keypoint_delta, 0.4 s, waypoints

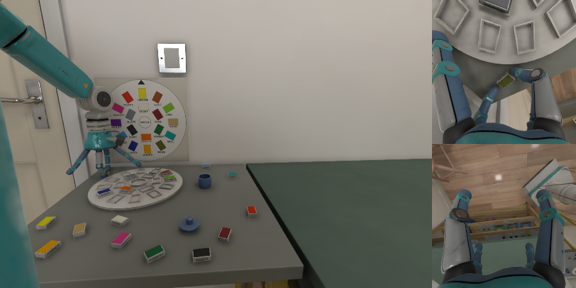R 512 -10 -248, 0 100 0, -66 0 75, 126, tips 0 -73 123, 72 0 123, 0 72 123, -72 0 123. L -334 232 562, 0 100 0, 29 0 -96, 38, tips 0 26 123, 96 0 109, 0 -25 123, -92 0 112. Base. Head 49 15. Camera 244, 0 25 97, 100 0 0

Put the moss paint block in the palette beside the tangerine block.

R500500500 L500502499497500511503499492t500495500i500500500m500505500r496500496 B500500501 E499500
